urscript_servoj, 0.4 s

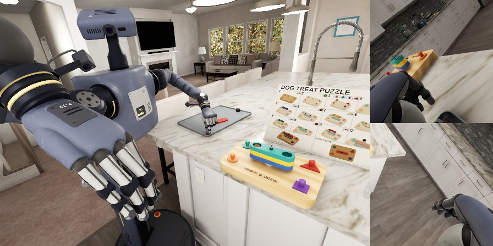R joints 45 124 -29 122 112 -58 15, 366 -440 1233, 0 0 -100, 100 0 0, 96, tips 15 -12 123, 21 106 124, 4 106 125, -13 107 122, -28 104 102. L joints 100 109 -131 125 133 -34 -84, 317 300 952, 17 -30 -94, -47 81 -34, 15, tips 15 -27 124, 15 -70 125, 6 -44 74, -10 -40 66, -21 -39 59. Torso joints 758. Base. Camera 540 -584 1409, -35 85 -40, 94 34 -9
servoj([0.7895, 2.1672, -0.5108, 2.1377, 1.9601, -1.0112, 0.2533]) # right
rq_move(0) # right
set_thumb([0.015, -0.012, 0.123]) # right
set_index([0.021, 0.106, 0.124]) # right
set_middle([0.004, 0.106, 0.125]) # right
set_ring([-0.013, 0.107, 0.122]) # right
set_little([-0.028, 0.104, 0.102]) # right
servoj([1.7376, 1.8963, -2.2909, 2.1892, 2.3290, -0.5953, -1.4714]) # left
rq_move(216) # left
set_thumb([0.015, -0.027, 0.124]) # left
set_index([0.015, -0.070, 0.125]) # left
set_middle([0.006, -0.044, 0.074]) # left
set_ring([-0.010, -0.040, 0.066]) # left
set_little([-0.021, -0.039, 0.059]) # left
set_torso([0.758])
set_base([0.000, 0.000, 0.0000])

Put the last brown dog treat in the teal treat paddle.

servoj([1.7295, 1.9679, -2.2636, 2.1649, 2.3429, -0.6816, -1.5197]) # left
rq_move(205) # left
set_thumb([0.015, -0.023, 0.124]) # left
set_index([0.015, -0.069, 0.126]) # left
set_base([0.000, 0.000, 0.0003])
